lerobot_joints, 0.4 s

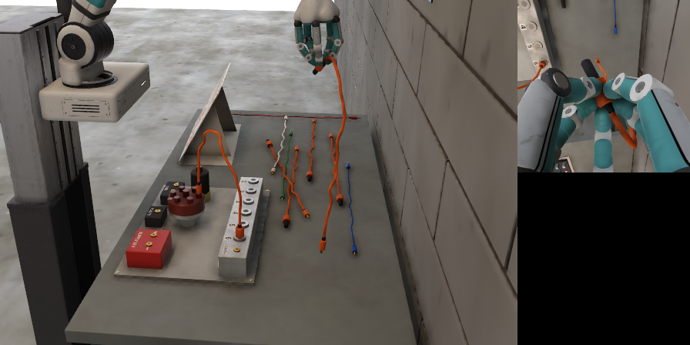R joints 8 25 79 0 68 49, 675 -88 497, 14 -2 -99, 53 -84 9, 18, tips 0 -17 145, 13 -4 146, 11 13 146, -11 14 145, -14 -4 146. Torso joints 867. Base. Camera 657 -1451 832, -9 90 -42, 100 10 0
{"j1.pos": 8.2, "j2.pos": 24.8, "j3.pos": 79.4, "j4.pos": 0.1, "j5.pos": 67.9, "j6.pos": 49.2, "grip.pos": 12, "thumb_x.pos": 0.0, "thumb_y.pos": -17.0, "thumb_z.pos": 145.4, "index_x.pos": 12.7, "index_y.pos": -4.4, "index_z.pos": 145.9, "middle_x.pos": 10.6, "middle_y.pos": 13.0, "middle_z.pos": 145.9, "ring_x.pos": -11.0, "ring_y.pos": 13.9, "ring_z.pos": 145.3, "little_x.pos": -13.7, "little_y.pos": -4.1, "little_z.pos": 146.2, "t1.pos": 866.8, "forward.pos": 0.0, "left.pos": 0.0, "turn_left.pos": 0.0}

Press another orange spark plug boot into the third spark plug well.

{"j1.pos": 8.2, "j2.pos": 24.8, "j3.pos": 79.3, "j4.pos": 0.0, "j5.pos": 67.9, "j6.pos": 49.2, "grip.pos": 2, "thumb_x.pos": 0.0, "thumb_y.pos": -14.1, "thumb_z.pos": 144.1, "index_x.pos": 6.7, "index_y.pos": -2.5, "index_z.pos": 142.6, "middle_x.pos": 6.0, "middle_y.pos": 7.9, "middle_z.pos": 142.5, "ring_x.pos": -6.9, "ring_y.pos": 9.3, "ring_z.pos": 142.3, "little_x.pos": -6.6, "little_y.pos": -2.0, "little_z.pos": 141.7, "t1.pos": 866.9, "forward.pos": -25.7, "left.pos": -94.3, "turn_left.pos": 0.0}
